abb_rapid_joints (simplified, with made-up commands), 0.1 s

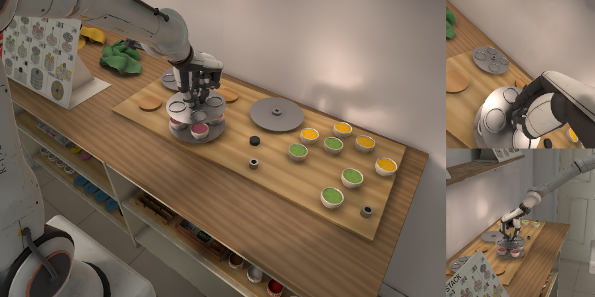R joints -13 11 114 -19 22 12, 642 137 972, 0 -1 -100, 99 11 0, 12, tips 22 50 176, 34 83 177, 8 84 177, -15 61 80, -31 59 72. Torso joints 505. Base. Camera 55 -348 1514, 60 39 -70, 55 -83 1
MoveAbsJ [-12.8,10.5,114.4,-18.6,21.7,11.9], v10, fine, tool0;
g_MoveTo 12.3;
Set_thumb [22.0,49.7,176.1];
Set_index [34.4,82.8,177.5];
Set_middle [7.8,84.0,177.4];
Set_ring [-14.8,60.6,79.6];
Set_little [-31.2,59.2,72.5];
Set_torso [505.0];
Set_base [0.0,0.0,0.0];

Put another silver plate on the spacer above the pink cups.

MoveAbsJ [-12.9,12.5,116.1,-22.5,17.0,18.9], v200, fine, tool0;
g_MoveTo 0.0;
Set_thumb [24.4,74.7,167.1];
Set_index [31.7,70.7,172.9];
Set_middle [7.7,72.4,171.9];
Set_ring [-14.3,60.3,79.5];
Set_little [-30.2,58.4,72.5];
Set_base [0.0,0.1,0.0];
